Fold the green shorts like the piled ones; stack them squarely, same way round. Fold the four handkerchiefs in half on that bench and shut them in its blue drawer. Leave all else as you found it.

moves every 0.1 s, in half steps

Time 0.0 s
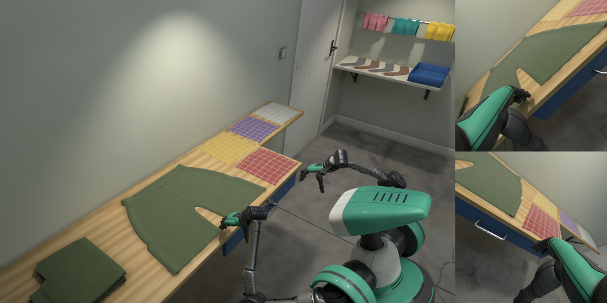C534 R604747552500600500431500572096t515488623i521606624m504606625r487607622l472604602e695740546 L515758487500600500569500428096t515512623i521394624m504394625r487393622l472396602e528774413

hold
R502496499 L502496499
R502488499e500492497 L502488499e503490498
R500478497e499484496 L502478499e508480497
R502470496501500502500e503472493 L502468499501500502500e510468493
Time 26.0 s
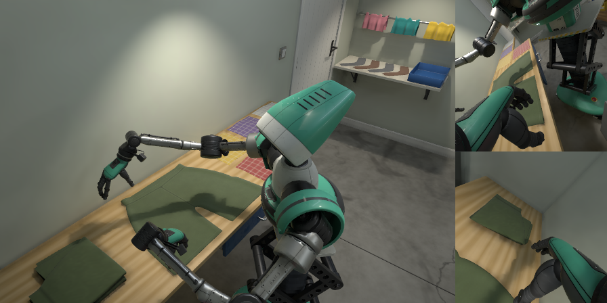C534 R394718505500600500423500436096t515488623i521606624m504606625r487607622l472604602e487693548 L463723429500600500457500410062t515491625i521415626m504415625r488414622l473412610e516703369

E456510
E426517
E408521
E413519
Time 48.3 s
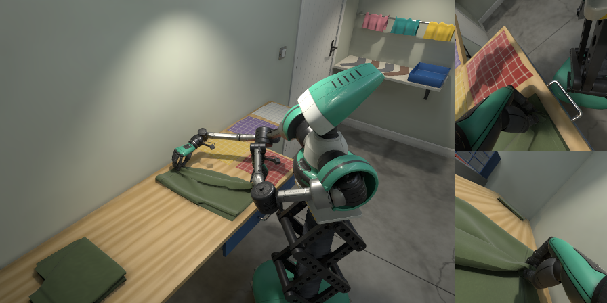C534 R441757596463587468443451434001t516535625i520551626m504551627r487548622l472551609e551720614 L542757560472589465447455428000t516459625i521445627m502448625r487452622l472450610e540704478

R502498502512500490500t499484500i501523500m500524499r500524500l499525501 L502496502512500492500t499522500i500481499m501480500r500474500l499473500
R502496502512500490500t500478500i503523500m501520499r500525500l502523499 L504498502512500492500t499527500i501478499m501478500r501474500l501480499
R504496502512500490500t500476500i502521498m501515498r501514499 L504498504512500492500t499525500i501480498m501483500r501486499l502489499
R504496504512500490500t500490500i501509499m500507499r501507499l502507499 L502498502510500490500t500510500i500492499r501494499l502493499
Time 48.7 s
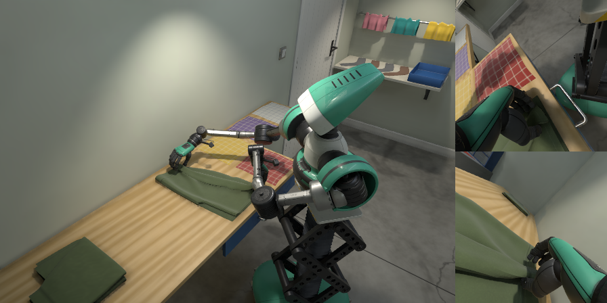C534 R442757597469592476440461430042t515517624i521575625m504574625r487576623l472578610e551718616 L542757561478593472445464424043t515482624i521424626m504425625r487423623l471424610e540706475

R504496504512500490500t500498500 L502498502510500490500t500502500
R502496502512500490500t500502501i500500501 L502498502510500492500
R502496502514500490500t500502500 L502496504512500492500i500501500r500499500
R502498502514500490500 L502496504512500492500
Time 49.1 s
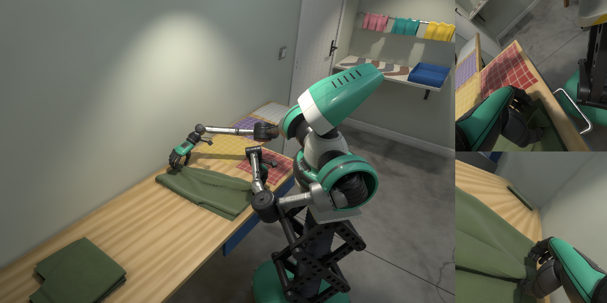C534 R442757598476596485438472427047t515515624i521578626m504578625r488578622l473581610e550715618 L543756562484597480443474422048t515485624i521422625m504422625r488422622l473420609e541709472

R502498502512500492500 L502498502510500492500m500501500
R504498504512500492500 L504498502510500490500
R504496504512500490500 L504498502512500490500
R502496504512500490500 L502498502512500492500e500506486
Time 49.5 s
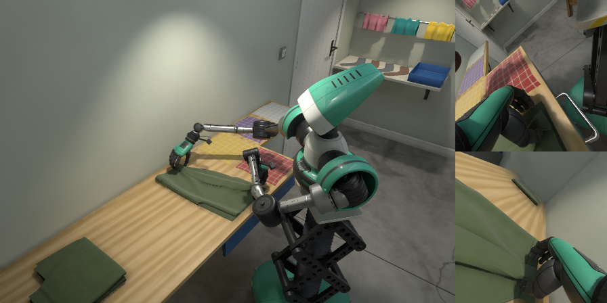C534 R443756599481598492436482425047t515516624i521578626m504578625r488578622l473581610e548712618 L544756563489599486442483421047t515484624i521422625m504422625r488422622l473420609e542711469

R502498502512500490500 L502498502510500492500
hold
hold
hold
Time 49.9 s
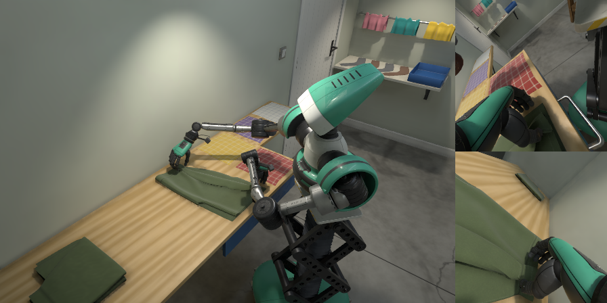C534 R444756599486599498436490424047t515516624i521578626m504578625r488578622l473581610e547711618 L544756563494599492441490420047t515484624i521422625m504423625r488422622l473420609e542712467

hold
R504492502500500498500 L492494498502498500500t500503500i500497500m500497500r500497500l500497500e492486492
R506484502502498496500 L484484494504494498500t500508500i500492500m500491500r500491500l500492500e486478484
R508474504502498494500 L472472486504488498500t500513500i500486500m500486500r500486500l500491499e482470476
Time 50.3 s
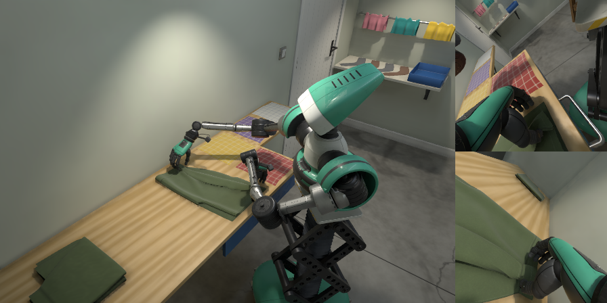C534 R444755600487599499436491424047t515516624i521578626m504578625r488578622l473581610e547710619 L543755563494600493443491419053t515487624i521419625m504419625r488418622l472416609e540710466

R512468504502498490500 L466464482506484496500t500515500i500485500m500485500r500485500l500490498e480464468
R516462502502498488500 L456458480506482496500e476452462
R518462500502496488500 L450460478508480494500l500496499e482460462
R520470500502496488500 L448468478508478494500l500497499
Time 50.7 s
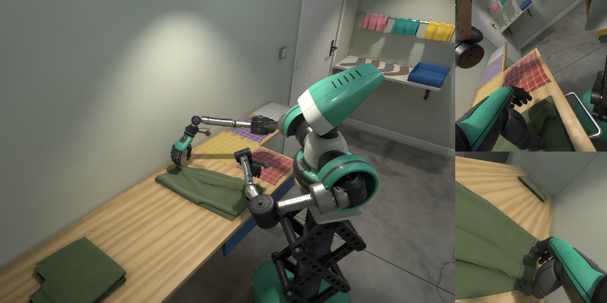C534 R447749600494600500437496423047t515516624i521578626m504578625r488578622l473581610e546707620 L536748560497600496451495413082t515501624i521404625m504405625r488404622l472406607e536702458

R520478498502496488500 L446480478506476496500
R524490492504494490500 L446492478504474498500
R524494490506494494500 L444498478502474500500
R528498488506494494500 L444498478500472500500
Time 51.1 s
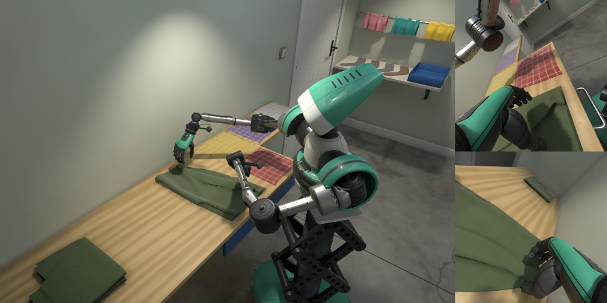C534 R452745599501600503440503420047t515516624i521578626m504578625r488578622l473581610e546705622 L523744555500600501470501405083t515502624i521404625m504404625r488403622l472404607e537701452

R530498486506494494500 L442498478498472500500
R532498482506494494500 L442500480500472500500
R534498482506494496500 L440500478500470502500
R536498480506494496500e520488520 L440500478500470502500e498488484
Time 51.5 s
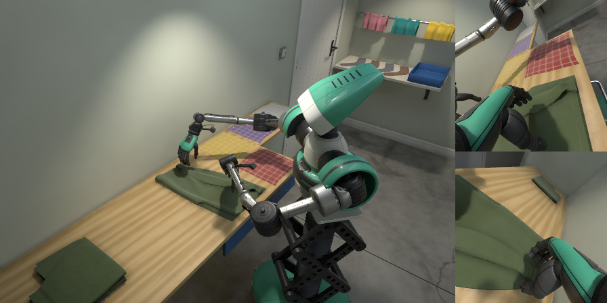C534 R459745596504600508443509418047t515516624i521578626m504578625r488578622l473581610e550705625 L511744550500600500490500401083t515502624i521404625m504404625r488403622l472404607e537700449

R538496478506494494500 L440498480500472500500
R540498476508494494500 L440500480500472500500
R540498474506494494500 L440500480500472500500
R542498472506494494500 L442500482500472502500
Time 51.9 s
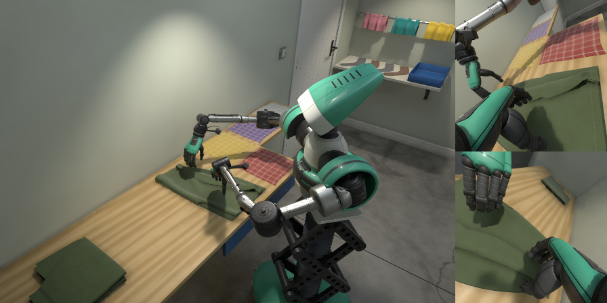C534 R466744592507599513447515417047t515516624i521578626m504578625r488578622l473581610e553702628 L500744547500600500508500400083t515502624i521404625m504404625r488403622l472404607e537699447

R542498470506494494500 L444498484500472502500
R542500470506496496500 L446500484500470502500
R542500470506496496500 L448500486500470500500
R542498468506494496500 L452500488500472500500
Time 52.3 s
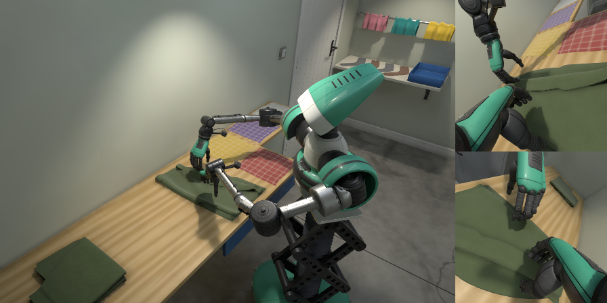C534 R476744585509598518451521415047t515516624i521578626m504578625r488578622l473581610e557700631 L487744543500600500531500405083t515502624i521404625m504404625r488403622l472404607e536698447

R542500468508494494500 L452498490500472502500e494486508
R542502466508494494500 L454502492500472502500
R544506462510492494500 L458508494500474500500
R546512460512492492500 L462518496500474500500
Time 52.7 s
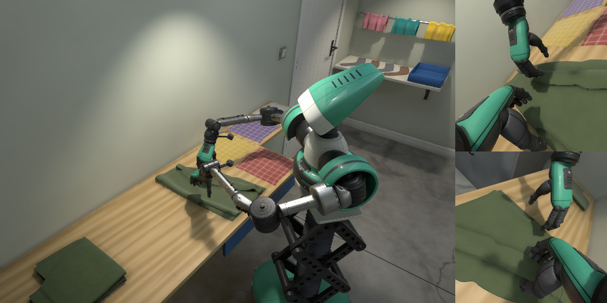C534 R485745579512596525456528415047t515516624i521578626m504578625r488578622l473581610e558699632 L477745541500600500549500413083t515502624i521404625m504404625r488403622l472404607e535696449

R548518458512492492500 L464524498500476502500
R546520460512492494500 L470528498498478502500
R540520464510492496500 L474528500498480500500
R530516472506494496500 L482522502500484500500
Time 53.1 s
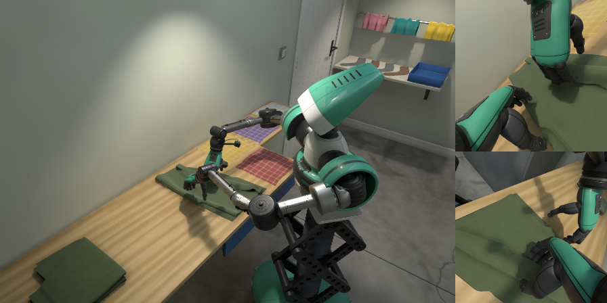C534 R494749571514593534462537415047t515516624i521578626m504578625r488578622l473581610e557702630 L471750541500600500563499422083t515502624i521404625m504404625r488403622l472404607e535697453

R522512480504498496500 L488514500500490502500
R512506488 L494506500500496502500
R504500496502500500500
R500498500
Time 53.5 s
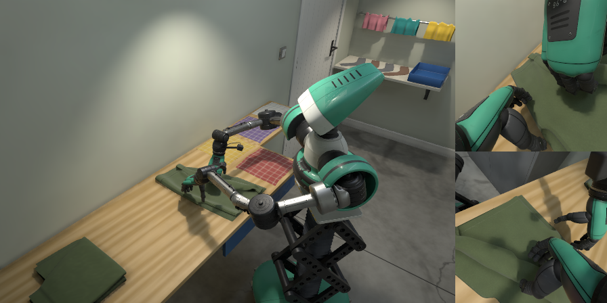C534 R497750568516592536464539416047t515516624i521578626m504578625r488578622l473581610e556703629 L469752541500600500566500425083t515502624i521404625m504404625r488403622l472404607e535698455

hold
L500500500500498500500
R500502500 L500502500
R500506500 L502506502500496500500
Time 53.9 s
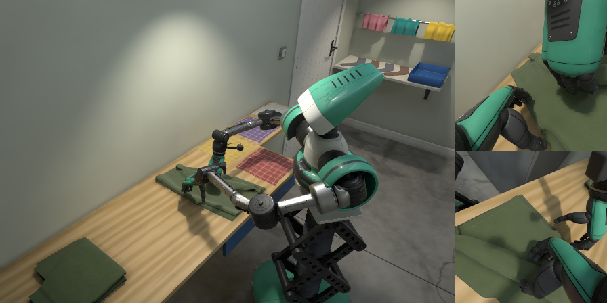C534 R497750568515592536463540416047t515516624i521578626m504578625r488578622l473581610e556703629 L469753541500600500567500426083t515502624i521404625m504404625r488403622l472404607e535698455

R502512500 L502512502500492500500
R502514500498498500500 L504516502500490500500
R502516500 L504518502500490500500
R502516500 L504518504500490500500
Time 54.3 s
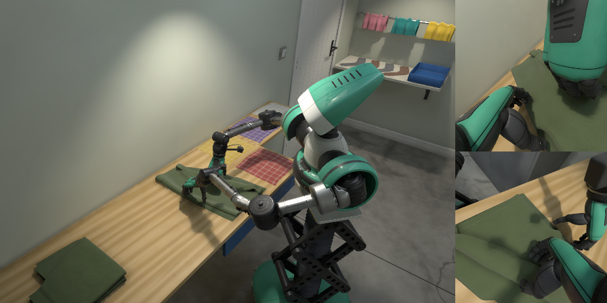C534 R497754568515592536464539415047t515516624i521578626m504578625r488578622l473581610e557704629 L469756541500600500572500431083t515502624i521404625m504404625r488403622l472404607e536699455

R502514500 L502514504500492500500
R500510500 L502510502
L500504500500498500500
hold
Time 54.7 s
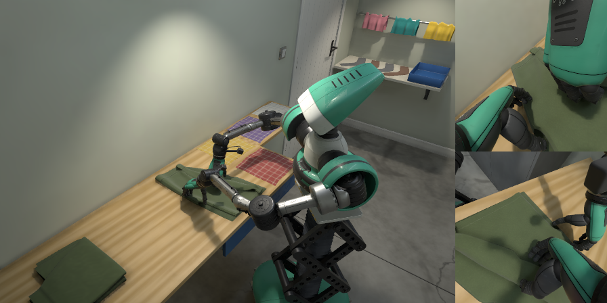C534 R497755568515592536464539415047t515516624i521578626m504578625r488578622l473581610e557704629 L470758542500600500574500433083t515502624i521404625m504404625r488403622l472404607e536700456

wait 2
L502500500
L502504500
L500506500
L500506500
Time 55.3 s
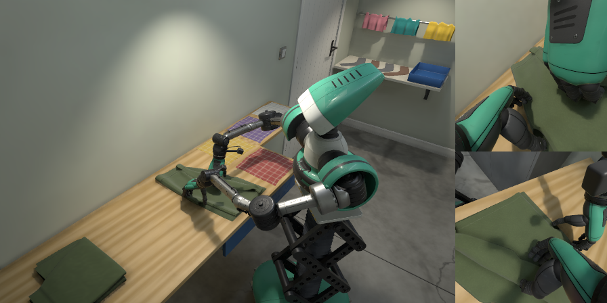C534 R498755568515592536464539415047t515516624i521578626m504578625r488578622l473581610e557704629 L470759542500600500574500433083t515502624i521404625m504404625r488403622l472404607e536701456

L500504500
L500506500
L500506500
L502506500
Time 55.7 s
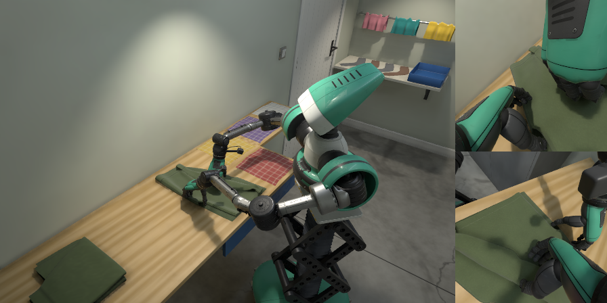C534 R498755568515592536464539415047t515516624i521578626m504578625r488578622l473581610e557704629 L470760542500600500574500433083t515502624i521404625m504404625r488403622l472404607e536701457

L502504500
L500506498
hold
hold
L500504500
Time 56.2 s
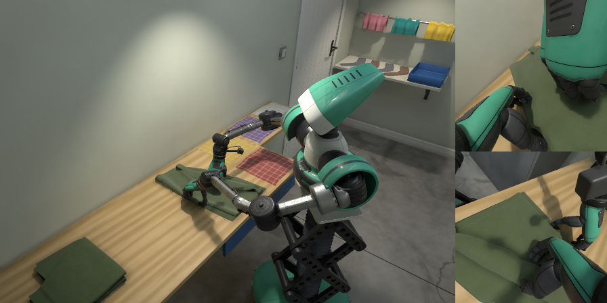C534 R498755568515592536464539415047t515516624i521578626m504578625r488578622l473581610e557704629 L470761542500600500574500433084t515502624i521404625m504404625r488403622l472404607e537702456

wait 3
L500504498m499501501
hold
R500500500 L500506498
hold
R500502500
hold
Lm500502501
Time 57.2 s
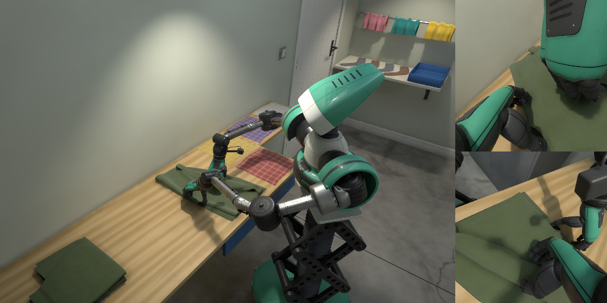C534 R498756568515592536464539415047t515516624i521578626m504578625r488578622l473581610e557704629 L470761542499600501574501433084t515502624i521404625m504403625r488403622l472404607e537702456

hold
R500502500
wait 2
Li500500501
Lm500502500
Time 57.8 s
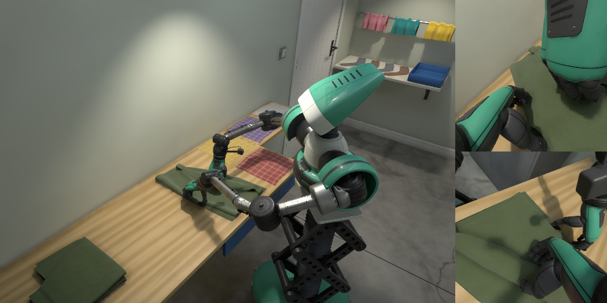C534 R498756568515592536464539415047t515516624i521578626m504578625r488578622l473581610e558704629 L470761542499600501574501433084t515502624i521404626m504404626r488403622l472404607e537702456

hold
R498502500
R498506500500502500500
R500508502 Li501500499
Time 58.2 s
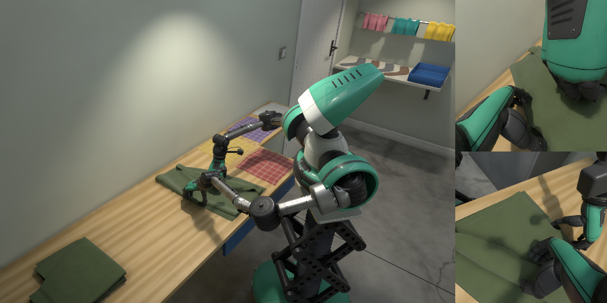C534 R498757568515592536464539415047t515516624i521578626m504578625r488578622l473581610e558705629 L470761542499600501574501433083t515502624i521404626m504404625r488403622l472404607e537702456

R502506504
R506502512 Lm499502500
R510500520
R512500526
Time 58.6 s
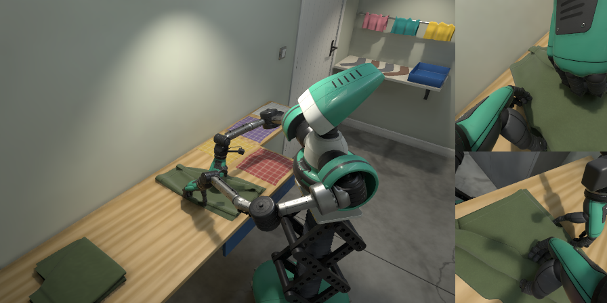C534 R499757571515592536463539415047t515516624i521578626m504578625r488578622l473581610e559703631 L470761542499600501574501433084t515502624i522404625m504404625r488403622l472404607e537702456

R512500526 Lm499502501
R512498524 Li499500500
R512500522
R510500522
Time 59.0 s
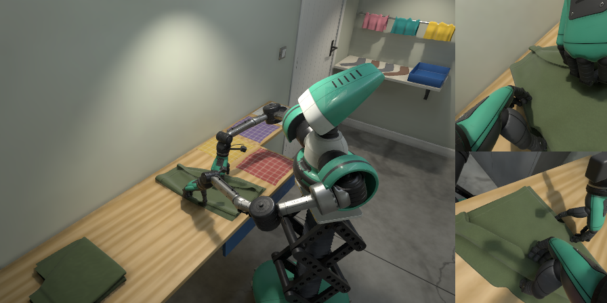C534 R502757576515592536463539415047t515516624i521578626m504578625r488578622l473581610e563697635 L470761542499600501574501433084t515502624i521404625m504404625r488403622l472404607e537702456

R510500522 L500506498m500503501
R510500524
R510500524
R512500522
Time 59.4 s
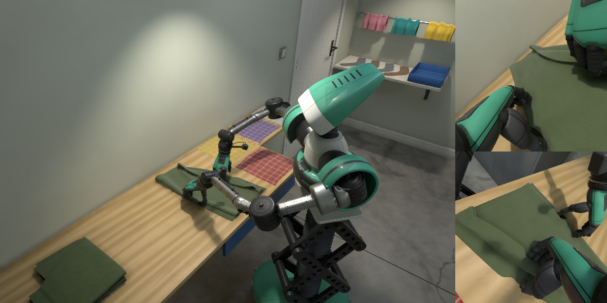C534 R504757581515592536464539415047t515516624i521578626m504578625r488578622l473581610e566691638 L470761542499600501574501433083t515502624i521404625m504404626r488403622l472404607e537702457

R512500522
R510500524
R510500524 Lm500502500
R510500524
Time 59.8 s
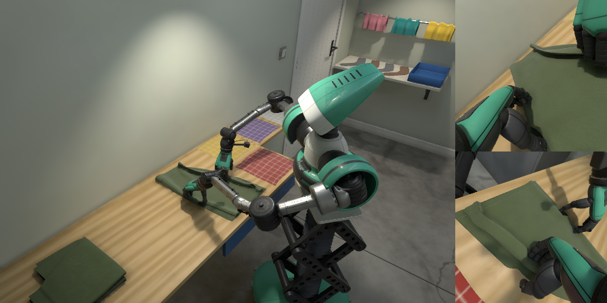C534 R506757585515592536464539415047t515516624i521578626m504578625r488578622l473581610e568682640 L470761542499600501574501433083t515502624i521404625m504404625r488403622l472404607e537702457

R512500522 Li501500500
R512500522
R512500522
R510500524 Li500500501
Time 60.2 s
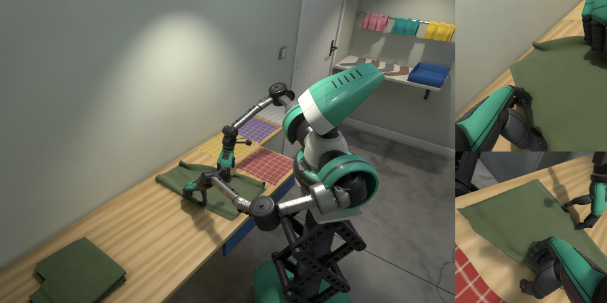C534 R509757591515592536464539415047t515516624i521578626m504578625r488578622l473581610e570672640 L469761542499600501574501433083t515502624i521404625m504404625r488403622l472404607e537702457

R510500524500502498500
R510500524
R510500524
R510500522
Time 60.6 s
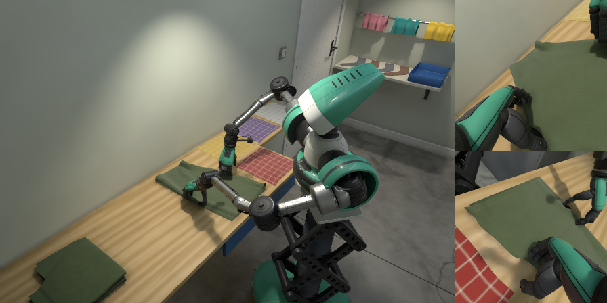C534 R511757596516592536463539416047t515516624i521578626m504578625r488578622l473581610e571665640 L469761542499600501574501433083t515502624i521405626m504404625r488403622l472404607e537702457

R508500520 Li500500499
R508500516
R506500512
Lm499502501
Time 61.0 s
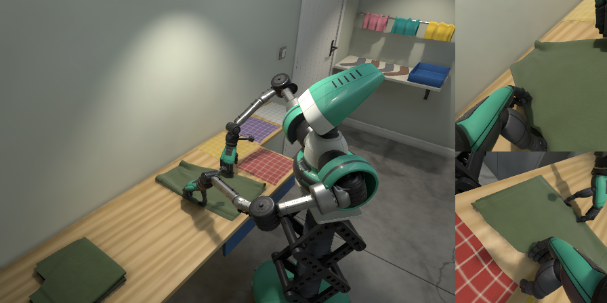C534 R512757598516592536463539416047t515516624i521578626m504578625r488578622l473581610e572660639 L469761542499600501574501433083t515502624i521404625m504404625r488403622l472404607e537702457

hold
R500500500
Li499500500
hold
R498496500498502502500t500494500i500505499m500506500r500506500l500505500
R498492500496506502500t500488500i500511499m500512500r500512500l500510499
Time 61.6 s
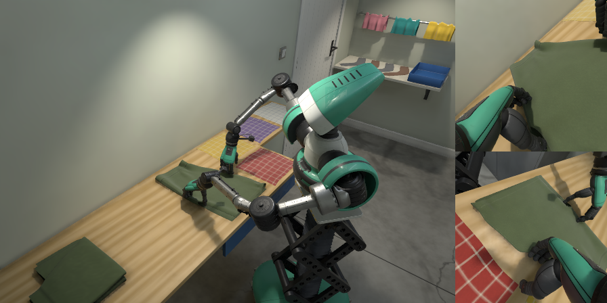C534 R512757599515593535462538416052t515513624i521581625m504581625r488581622l472584610e572659639 L470761542499600501574501433083t515502624i520404625m504404625r488403622l472404607e537702457

R498486498496512502500t500484500i500516500m500516500r500516500l500513497 Lm500502501
R496478496494518504500t500487500i500513500m500513500r500513500l500510497 Li501499500
R494474496492524506500l500507498
R494472496490530508500i500503500
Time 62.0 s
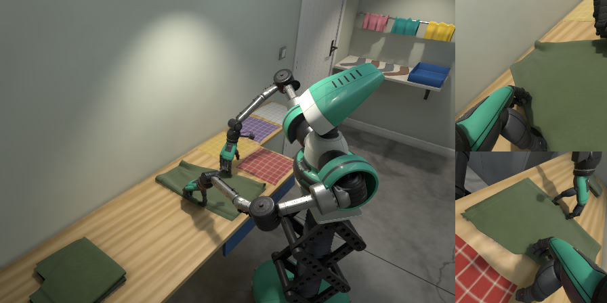C534 R512752598517595528449533420082t515498624i521595625m504596625r488596622l472596606e574654638 L470761542499600501574501433084t515502624i521404625m504404626r488403622l472404607e537702457

R494474496488532508500
R494480494488532508500 Lm500502500
R494490494492532508500
R494496492496532508500 Li500501500
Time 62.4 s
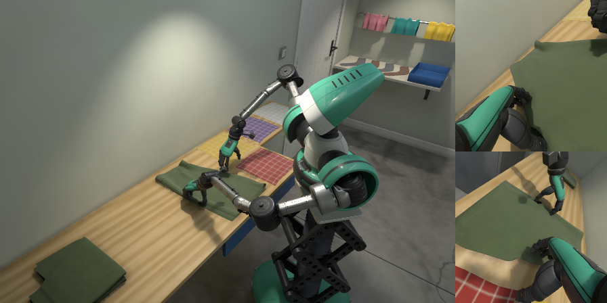C534 R510749596516597517430523432083t515498624i521596625m504596625r488597622l473595607e578647637 L470761542499600501574501433084t515502624i521404625m504404625r488403622l472404607e537702457

R494500492498532508500e492468484
R494500492498534508500e486462480
R494500492498534508500e484464478 Li500500501
R494498490496534508500e492478488
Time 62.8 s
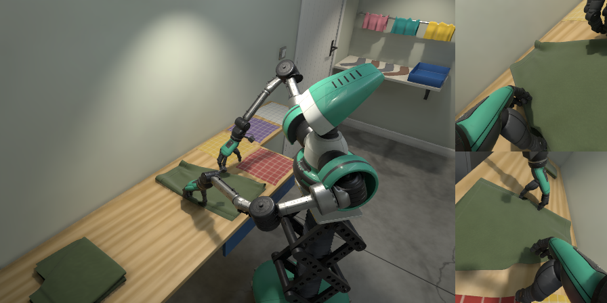C534 R509749594514598512415518450083t515498624i521596625m504596625r488597622l473595607e576640633 L470761542499600501574501433084t515502624i521404626m504404625r488403622l472404607e537702456

R496500488496532508500
R494498488498534510500
R494500488498534510500
R492500488498534510500
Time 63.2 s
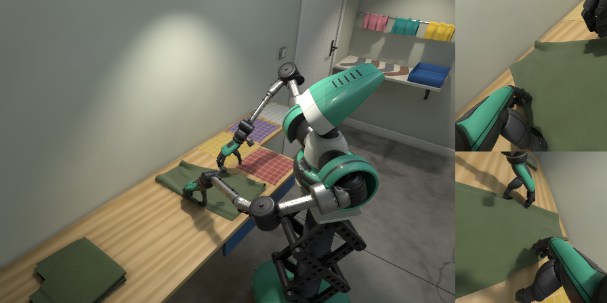C534 R508749592510599507406512469083t515498624i521596625m504596625r488597622l473595607e579644636 L470761542499600501574501433083t515502624i521404626m504404625r488403622l472404607e537702457

R492500488498534508500 Li500500499
R492500488498534508500
R494500488498534508500
R494500488498534508500 Li499500500
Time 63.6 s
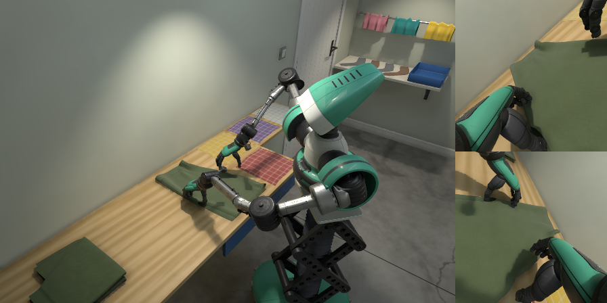C534 R507749589505600503400505496083t515498624i521596625m504596625r488597622l473595607e580652639 L469761542499600501574501433084t515502624i521404625m504404625r488403622l472404607e537702457

R492500488498532508500
R492500488498532508500
R492504488498534508500 Li500501500
R492510488498534506500
